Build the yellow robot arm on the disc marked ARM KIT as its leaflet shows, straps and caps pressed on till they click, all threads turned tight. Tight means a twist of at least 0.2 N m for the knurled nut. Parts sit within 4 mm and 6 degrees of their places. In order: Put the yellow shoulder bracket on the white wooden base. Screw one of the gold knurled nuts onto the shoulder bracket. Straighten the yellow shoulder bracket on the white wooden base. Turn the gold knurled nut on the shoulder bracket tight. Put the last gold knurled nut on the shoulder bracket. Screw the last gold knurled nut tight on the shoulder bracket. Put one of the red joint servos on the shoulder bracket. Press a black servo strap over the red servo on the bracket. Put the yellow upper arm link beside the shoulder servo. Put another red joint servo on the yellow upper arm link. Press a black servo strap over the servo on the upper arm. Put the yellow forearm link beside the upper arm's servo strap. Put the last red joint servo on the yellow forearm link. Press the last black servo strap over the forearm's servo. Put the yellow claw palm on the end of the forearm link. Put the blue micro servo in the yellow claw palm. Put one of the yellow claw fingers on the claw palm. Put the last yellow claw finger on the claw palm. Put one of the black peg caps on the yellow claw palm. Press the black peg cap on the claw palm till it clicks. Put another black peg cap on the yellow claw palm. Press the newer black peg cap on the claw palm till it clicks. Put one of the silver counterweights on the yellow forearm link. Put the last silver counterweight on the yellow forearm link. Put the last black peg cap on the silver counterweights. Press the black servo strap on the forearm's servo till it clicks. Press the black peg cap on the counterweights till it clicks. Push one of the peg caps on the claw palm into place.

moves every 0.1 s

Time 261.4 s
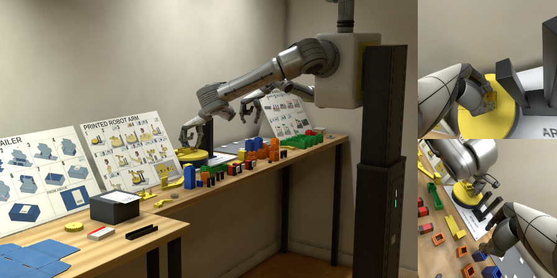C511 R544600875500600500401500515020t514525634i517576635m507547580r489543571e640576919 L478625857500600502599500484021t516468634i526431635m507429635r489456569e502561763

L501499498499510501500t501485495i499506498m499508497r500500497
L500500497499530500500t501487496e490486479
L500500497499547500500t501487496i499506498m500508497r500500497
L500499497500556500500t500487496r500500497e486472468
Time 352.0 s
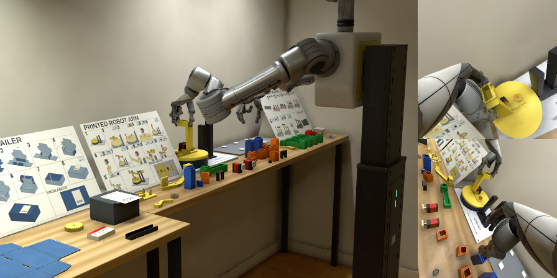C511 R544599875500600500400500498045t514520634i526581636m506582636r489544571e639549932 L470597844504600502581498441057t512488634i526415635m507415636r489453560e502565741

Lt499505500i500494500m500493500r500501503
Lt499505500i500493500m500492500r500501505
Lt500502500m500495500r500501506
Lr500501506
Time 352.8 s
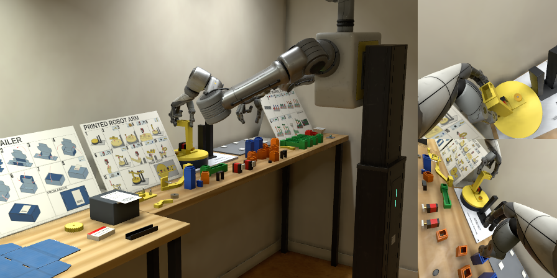C511 R544599875500600500400500498045t514520634i526581636m506582636r489544571e639549932 L470597844504600502581498441068t512492634i526407635m507407636r489457571e502565741

R499503493500497500500t501505501i500494500m500495500 L501490499
R497507485500493500500t501505500i500495500 L501481498
R493512475500488500500t501505500m500496500 L501472491500502500500
R490517467500483500500t500507499i500496499m500497499 L502468480500504500500
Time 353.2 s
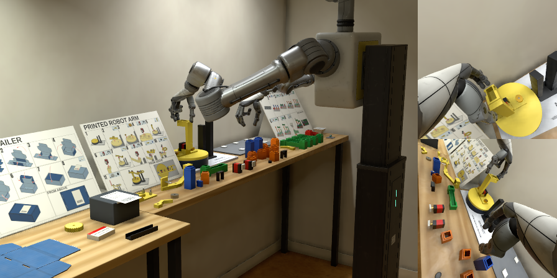C511 R542603869500600500401500488035t514525634i526575636m506577635r489544571e635551931 L470590842504600502580498440068t512492634i526407635m507407636r489457571e501561739

R488522457500479500500t500501500i500499500m500499500 L504477460500508501500
R486525450500476500500i500501500 L506490443500511501500
R485526446500474500500 L507497434499512500500
R485526447499474501500e458504479 L507500433499513500500
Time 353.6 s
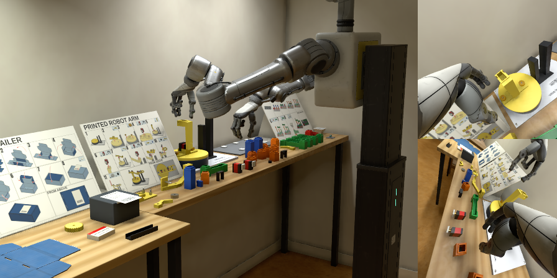C511 R536614849501600501411501454033t515526634i526575635m506576635r489544571e620556924 L472584821502600501571499430068t512491634i526407635m507407636r489457571e503555716

R486526451499475501500e458501477 L506501436499512501500
R487524456499477500500 L506500440499512501500
R490519463499481500500 L507500448499510500500e523467448
R492515470499485501500 L506500456500508500500e521467459
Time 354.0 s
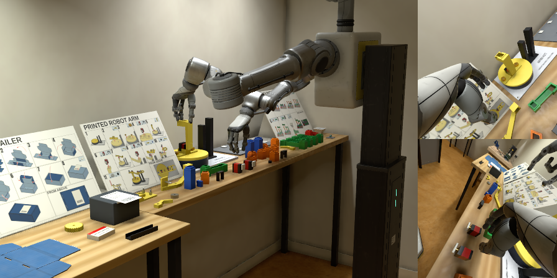C511 R530624830501600500432501427033t515526634i526575635m506576635r489544571e603556914 L474584795500600500558500418068t512491634i526407635m507407636r489457571e513543689

R495513478500489501500 L505499467500507500500
R497510485500492500500 L504499476500505500500
R498508492 L503499483500503500500
R500507497499498501500 L502499488499502500500
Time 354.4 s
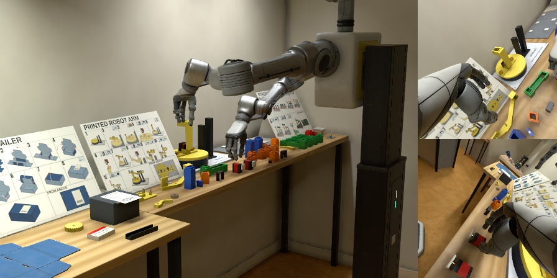C511 R527629822500600501441501419033t515526634i526575635m506576635r489544571e596556908 L475584783500600500551501414068t512491634i526407635m507407636r489457571e519533678

R502506499 L502499492
R502504501500500500500 L502499495500501500500
R501502500 L502499497
R501501500
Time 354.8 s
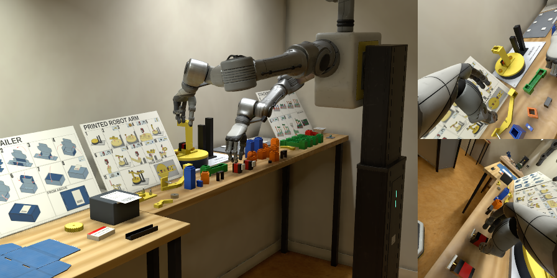C511 R527631822500600500442500419033t515526634i526575635m506576635r489544571e596558907 L475584781500600500550500413068t512491634i526407635m507407636r489457571e521530676

L501499498
L502499499
L502499500
hold
